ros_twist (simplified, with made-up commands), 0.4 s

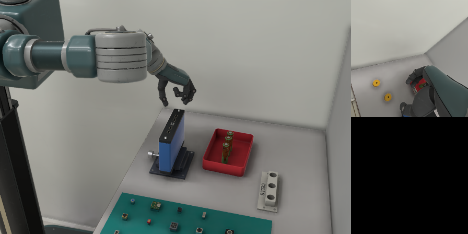R 425 151 933, 1 0 -100, 87 50 1, 44, tips 15 17 124, 24 76 125, 6 76 125, -10 41 66, -21 39 59. Base. Camera 655 -917 1568, -18 83 -54, 98 21 0

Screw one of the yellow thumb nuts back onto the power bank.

twist: {linear: {x: -0.004, y: 0.026, z: -0.184}, angular: {x: 0.01, y: 0.01, z: 0.10}}
gripper: {position: 0.044}
thumb: {thumb_x: 0.000, thumb_y: 0.000, thumb_z: 0.000}
index: {index_x: 0.000, index_y: 0.000, index_z: 0.000}
middle: {middle_x: 0.000, middle_y: 0.000, middle_z: 0.000}
ring: {ring_x: 0.000, ring_y: 0.000, ring_z: 0.000}
little: {little_x: 0.000, little_y: 0.000, little_z: 0.000}
cmd_vel: {linear: {x: 0.000, y: 0.000}, angular: {z: 0.000}}
